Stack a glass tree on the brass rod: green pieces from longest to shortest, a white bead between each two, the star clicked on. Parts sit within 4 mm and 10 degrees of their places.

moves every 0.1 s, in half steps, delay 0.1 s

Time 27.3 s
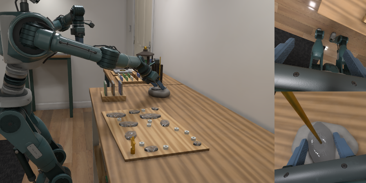C514 R536588610560570539555500417057e470537522 L417539632501600500539500408110e376503693

R494490498
R488480493500500500460
R474474474500498500500
R459476456500494500500
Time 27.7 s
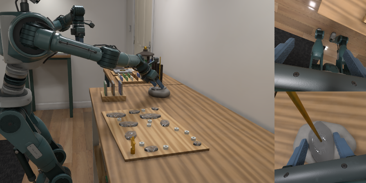C514 R534585609559571539555500417053e471536520 L417539632501600500539500408110e376503693

R460484428500486500500
R464496406500478500500
R471502394500474500500e480480376
R473506395501472503500e471476383
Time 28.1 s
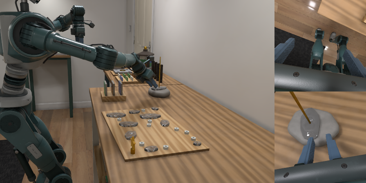C514 R525583592554570546565499424026e470534501 L417539632501600500539500408110e376503693

R476506393501472503500e464472391
R476506393500472500500
R475506391500472500500
R476506393500472500500
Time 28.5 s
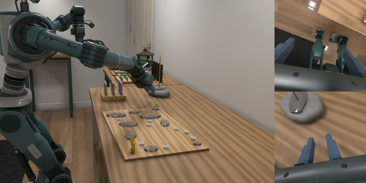C514 R520584570544570556579500439026e463528477 L417539632501600500539500408110e376503693

R476506393500472500500
R477508396499472502500
R478510403499476502500
R480512415500482500500
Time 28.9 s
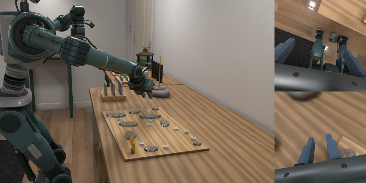C514 R515585547531571563589500455026e451524461 L417539632501600500539500408110e376503693

R481518428500488500500
R486522438500492500500
R490520455
R494514472
